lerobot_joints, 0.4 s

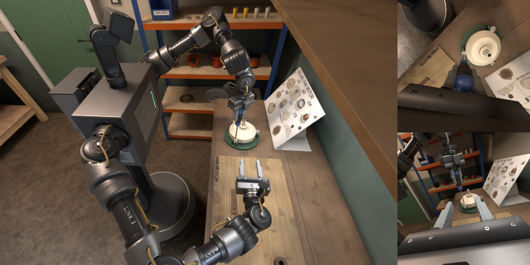R joints 73 52 -91 95 0 48 -108, 551 -149 1011, 0 100 -1, 100 0 0, 50. L joints 122 12 -114 98 -70 28 121, 521 103 1022, 0 1 -100, 80 60 1, 29. Torso joints 683. Base. Camera 421 -573 1628, -10 68 -73, 99 10 -4
{"right_j1.pos": 72.5, "right_j2.pos": 52.5, "right_j3.pos": -90.7, "right_j4.pos": 94.6, "right_j5.pos": 0.0, "right_j6.pos": 47.9, "right_j7.pos": -108.0, "right_grip.pos": 46, "left_j1.pos": 121.7, "left_j2.pos": 11.7, "left_j3.pos": -113.5, "left_j4.pos": 97.7, "left_j5.pos": -69.7, "left_j6.pos": 28.3, "left_j7.pos": 121.3, "left_grip.pos": 26, "t1.pos": 682.9, "forward.pos": 0.0, "left.pos": 0.0, "turn_left.pos": 0.0}

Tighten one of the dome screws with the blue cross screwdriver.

{"right_j1.pos": 72.5, "right_j2.pos": 52.5, "right_j3.pos": -90.6, "right_j4.pos": 94.6, "right_j5.pos": 0.0, "right_j6.pos": 47.9, "right_j7.pos": -107.9, "right_grip.pos": 46, "left_j1.pos": 120.3, "left_j2.pos": 12.0, "left_j3.pos": -112.4, "left_j4.pos": 97.8, "left_j5.pos": -70.7, "left_j6.pos": 26.9, "left_j7.pos": 134.3, "left_grip.pos": 0, "t1.pos": 682.8, "forward.pos": 0.0, "left.pos": 0.0, "turn_left.pos": 0.0}
